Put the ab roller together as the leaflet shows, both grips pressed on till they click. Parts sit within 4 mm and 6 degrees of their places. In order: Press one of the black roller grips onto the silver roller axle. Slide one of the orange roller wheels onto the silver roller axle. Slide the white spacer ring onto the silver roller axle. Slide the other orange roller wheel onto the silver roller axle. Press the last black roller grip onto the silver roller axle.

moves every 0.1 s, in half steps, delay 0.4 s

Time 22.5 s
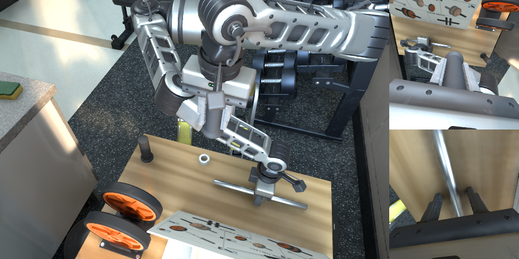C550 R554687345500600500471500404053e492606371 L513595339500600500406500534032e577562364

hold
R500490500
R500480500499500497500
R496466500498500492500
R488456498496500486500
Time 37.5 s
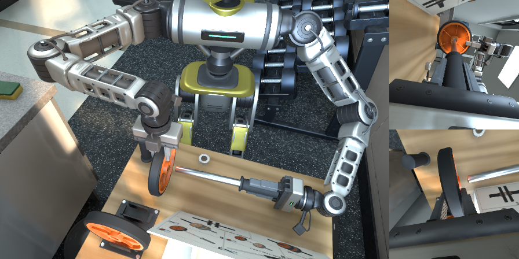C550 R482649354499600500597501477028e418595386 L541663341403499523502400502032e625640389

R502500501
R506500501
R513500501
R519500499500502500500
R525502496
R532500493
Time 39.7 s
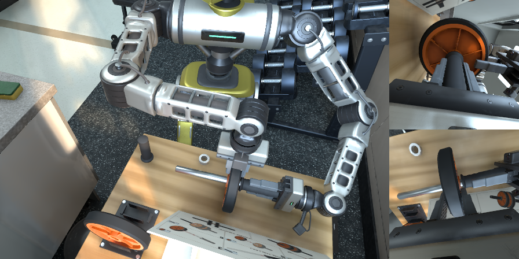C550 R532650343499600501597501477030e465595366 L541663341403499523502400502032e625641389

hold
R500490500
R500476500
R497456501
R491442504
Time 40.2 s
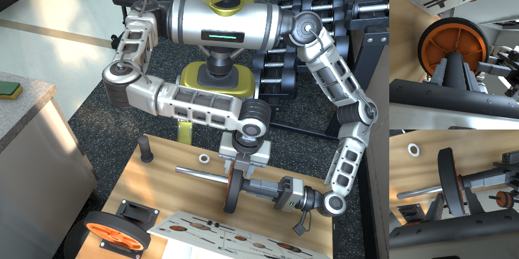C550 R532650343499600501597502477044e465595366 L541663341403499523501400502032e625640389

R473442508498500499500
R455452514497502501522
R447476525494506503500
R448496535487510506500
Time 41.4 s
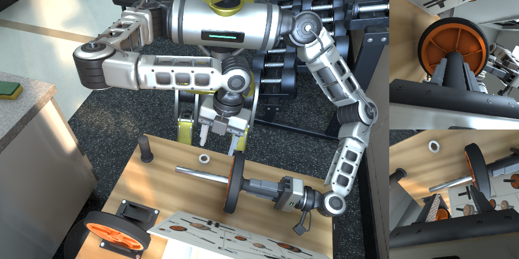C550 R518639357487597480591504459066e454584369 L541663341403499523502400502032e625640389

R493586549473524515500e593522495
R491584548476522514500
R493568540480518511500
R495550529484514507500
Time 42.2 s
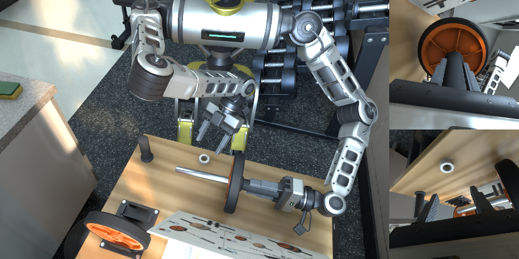C550 R514668376457578455573501431066e483593368 L541663341403499523501400502032e624640389

hold
R498514499
R494532494502502501500
R492552491
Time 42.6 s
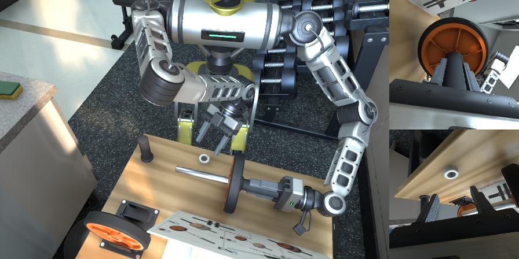C550 R513671377455577454571500430066e485595368 L541663341403499523502400502032e624640389

R491564488
R492554491
R492536493
R497518498
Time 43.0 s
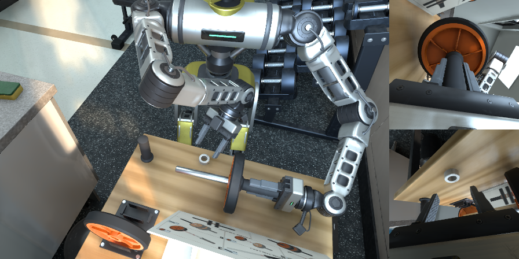C550 R512677376454577455570501429066e485598368 L541663341403499523502400502032e624640389

R498506499
hold
R500500500500500500460
R500500500500500500460
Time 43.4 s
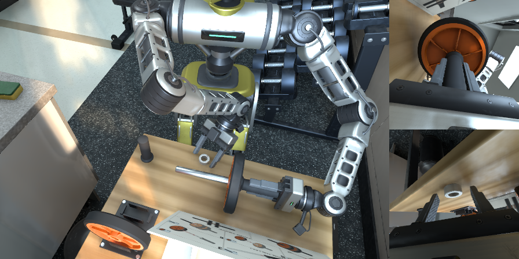C550 R511686375454577455570501429066e485603369 L541663341403499523502400502032e624640389

R500500500500500500460
R500500500500500500490
R500498500500500500490
R500498500500500500490
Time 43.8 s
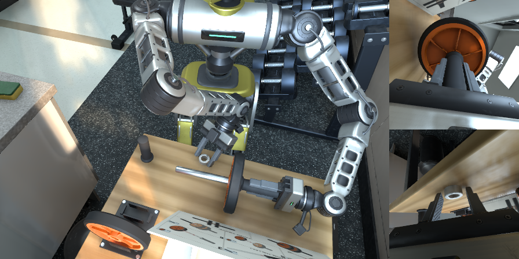C550 R511686374454577455570501429034e485603369 L541663341403499523502400502032e624640389

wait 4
R500492500
R499480502
R496468500500502496500
R489464499500504491500
R480470495504508484500
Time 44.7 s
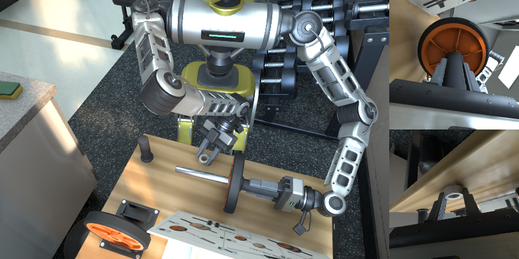C550 R511685374454577455570501429034e485602368 L541663341403499523502400502032e624640389

R470482492507512476500
R464494491508514470500
R461500492507516467500
R459500491508516465500
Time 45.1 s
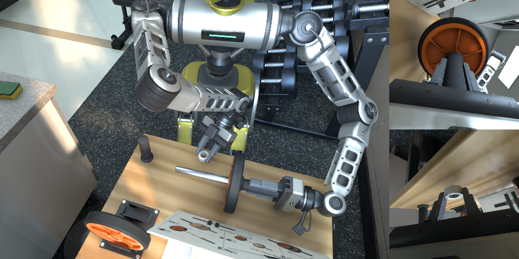C550 R509679374457579457569498428034e478597367 L541663341403499523502400502032e624640389

R460500489508516465500
R460500489508516465500
R460502489508516465500
R460500489508516465500
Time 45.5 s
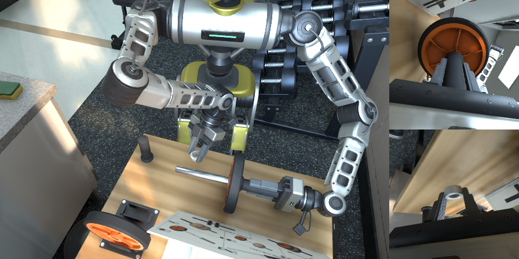C550 R502677372472589465559488420034e455593368 L541663341403499523502400502032e624640389

R462500490508516465500
R465498489506516465500
R467496488506516465500
R476492486508516465500
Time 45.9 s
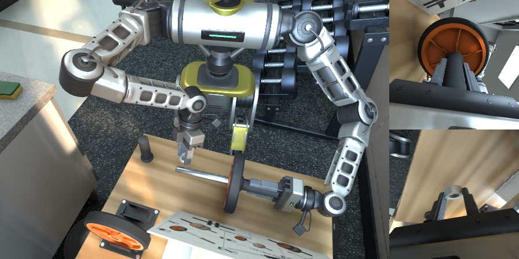C550 R493678370492596474545480413034e431593377 L541663341403499523502400502032e624640389

R484488484508516465500
R492484482508516465500
R496482482509518464500
R497480480509518464500
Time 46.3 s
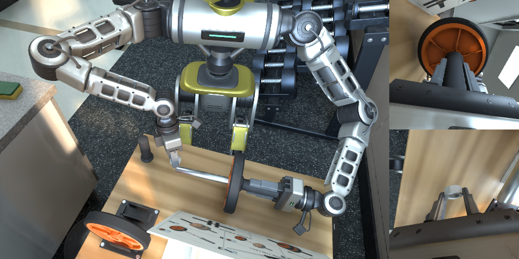C550 R486677367515597479528475407034e412594392 L541663341403499523502400502032e624640389

R496480482508516465500
R496480482508516465500
R497480480508516465500
R497480480508516465500
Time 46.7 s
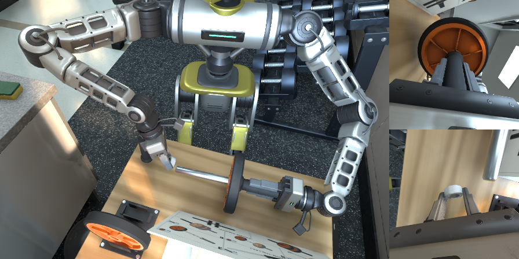C550 R485673363537591482510477403034e404595404 L541663341403499523502400502032e624640389

R497480480508516465500
R499482481507516467500
R501482482507514472500
R504486484505510480500
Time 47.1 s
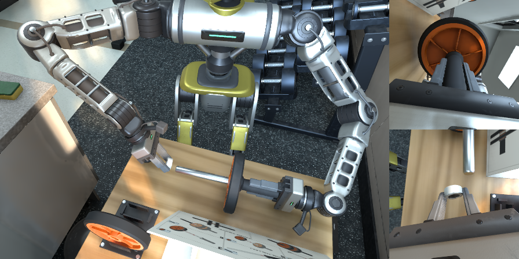C550 R484669359557580482493483402034e400598411 L541663341403499523502400502032e624640389

R508492491503506486500
R507496495
hold
R503498499
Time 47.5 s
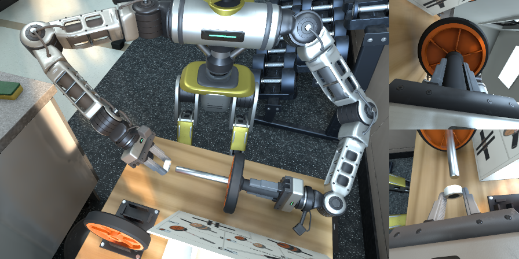C550 R484665355571567479479491403034e398601415 L541663341403499523502400502032e624640389

hold
hold
hold
R504500500
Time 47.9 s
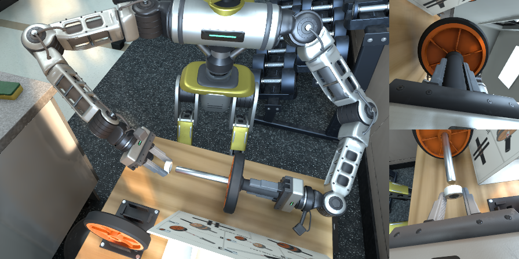C550 R485665354573564478477493403034e399602415 L541663341403499523502400502032e624640389

R507500499
R515500497
R523500497
R532500493e515492465
R543500490
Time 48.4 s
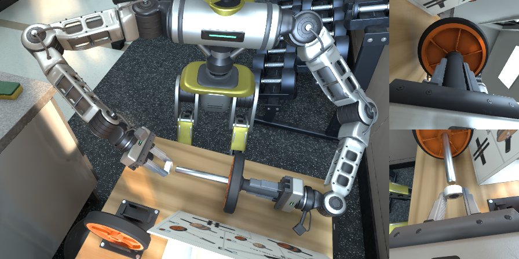C550 R486664354573564478477493403034e399602414 L541663341403499523502400502032e624640389

R562500484
R580500481
R589500477
R592500476
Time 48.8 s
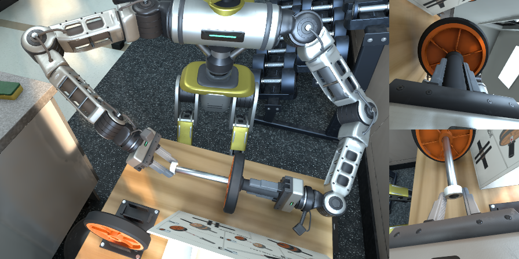C550 R491665353573564478477493403034e402601407 L541663341403499523501400502032e625641389

R589500477
R583500480e565490438
R562500484e541516464
R540500490
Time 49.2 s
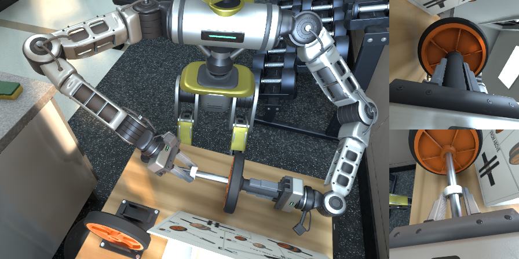C550 R508665348573564478477493403034e414596390 L541663341403499523501400502032e625640389

R521500496
R508500498500500500522
hold
hold
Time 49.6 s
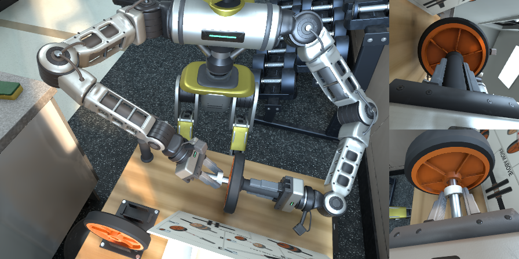C550 R524665345573565478477493403034e425597380 L541663341403499523501400502032e625640389

hold
hold
hold
R492492502
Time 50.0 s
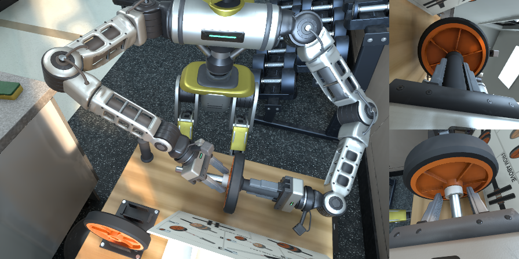C550 R526665344573564478477493403056e426597380 L541663341403499523502400502032e625640389

R481482505
R464470507
R447460504502502505496
R431456493505502512500
R423456477507502520500
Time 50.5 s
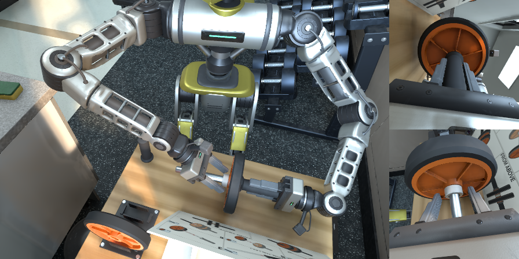C550 R524663345573564478477493403056e424596381 L541663341403499523502400502032e625640389

R415460459509502528500
R409464446513502535500
R406464440514504536500
R407464438513504537500
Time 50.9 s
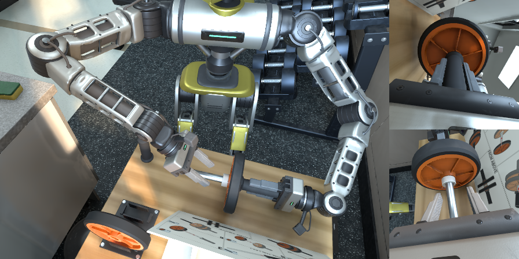C550 R510654343567571479476494403052e415591389 L541663341403499523502400502032e625640389

R407464441515504538500e529458482
R407462441515504538500e540456474
R407464438512504539500
R408464439512504539500
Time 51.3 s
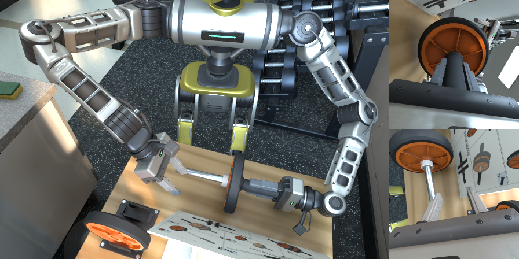C550 R491647331547587485475496403052e416584390 L541663341403499523501400502032e625640389

R411464443513504537500
R417466448511504534500
R434474458508504527500
R454482472504504521500
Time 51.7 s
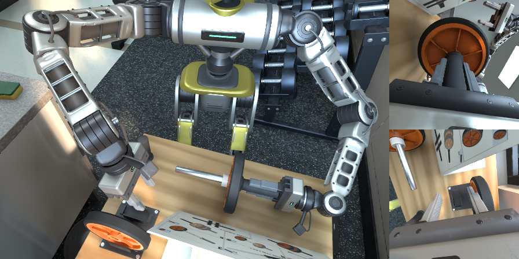C550 R471639318521597493474499404052e424576384 L541663341403499523501400502032e625640389

R477492484502502513500
hold
hold
hold
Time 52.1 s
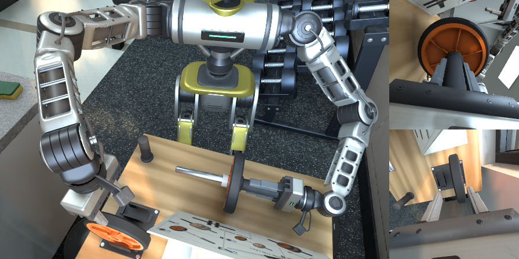C550 R457633310503600500471501404052e434575378 L541663341403499523501400502032e625640389

R500516500
R500534500
R500560500
R500574500
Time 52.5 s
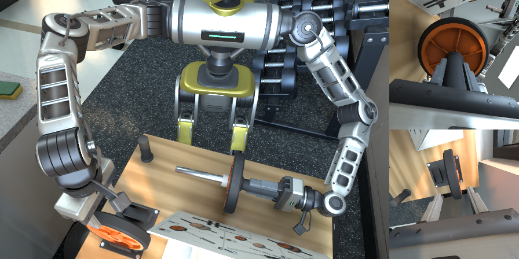C550 R456632309500600500471500404052e435575378 L541663341403499523501400502032e625640389

R500572500
R500556500
R500534500
R500516500
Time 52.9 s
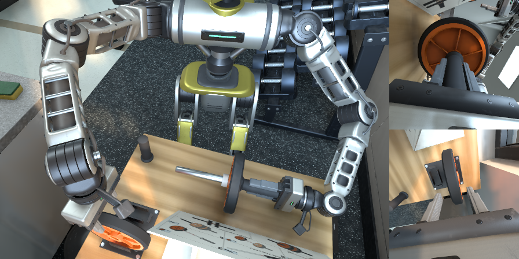C550 R456644309500600500471500404052e434580377 L541663341403499523501400502032e625640389

hold
hold
R500500500500500500460
R500500500502500501460
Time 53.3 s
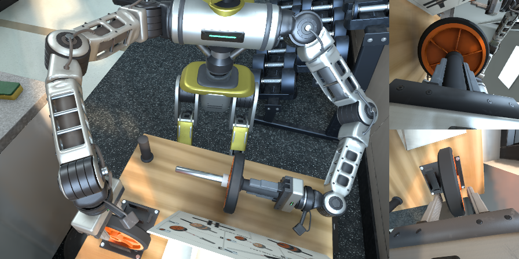C550 R456652309500600500471500404052e434584376 L541663341403499523502400502032e625640389

R500500500502500501465
hold
hold
hold
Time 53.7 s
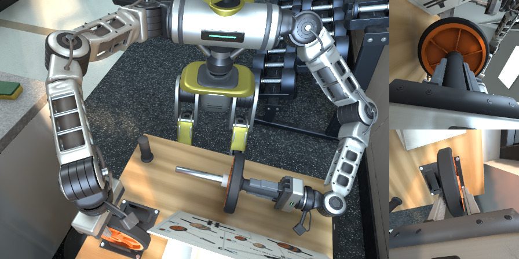C550 R456652309500600500471500404028e434584376 L541663341403499523501400502032e625640389

R499490502
R501480503
R502462504498502499500
R503452506498506499500e498468508
R505456516500514500500
R510468527502524501500
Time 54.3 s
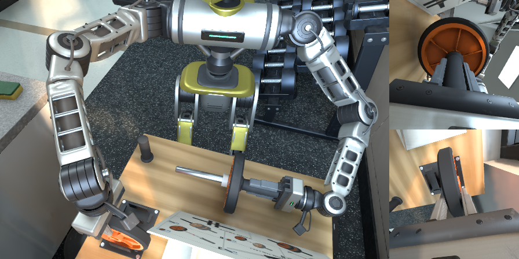C550 R456651309500600501471500404028e434583376 L541663340403499523501400502032e625640389

R513482535500532500500
R515492538500538500500
R516496541500538500500
R516496541500538500500
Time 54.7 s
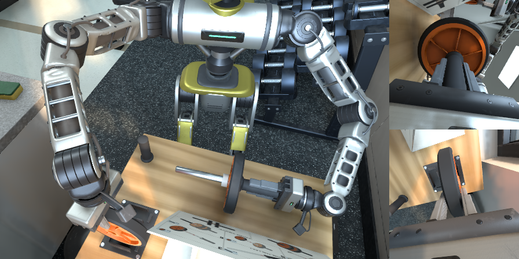C550 R457643311500600500464500407028e433577379 L541663341403499523502400502032e625640389

R515498543501540498500
R515498543501540498500
R516498541500540500500
R518498542500538500500
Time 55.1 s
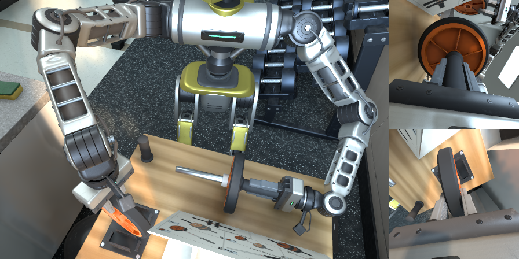C550 R460641319499600500440500420028e428573383 L541663340403499523502400502032e625640389

R519502543500538500500
R522506542500540500500e497480514
R525510542500540500500e497486510
R529512542500540500500e493502505
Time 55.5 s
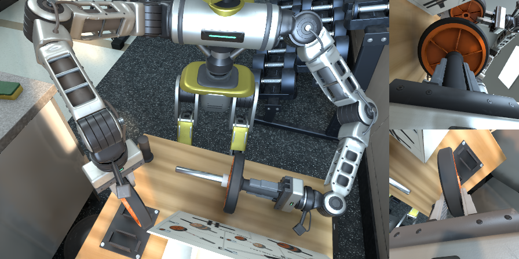C550 R464641328500600500420500441028e424569387 L541663341403499523502400502032e625640389

R529514542500540500500e494506503
R529514542502538501500e498498503
R529512542502538501500e506490501
R531514543500540500500e509486500
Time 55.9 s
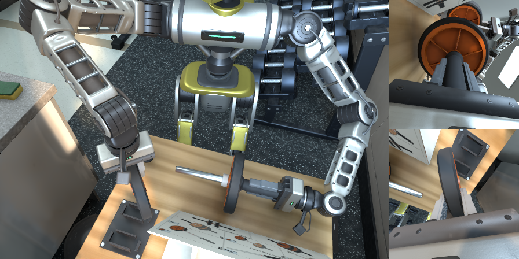C550 R468643337500600499406499466028e423567390 L541663340403499523502400502032e625640389

R529514542500540500500
R528512539500536500500
R529510530500530500500
R527508522500524500500
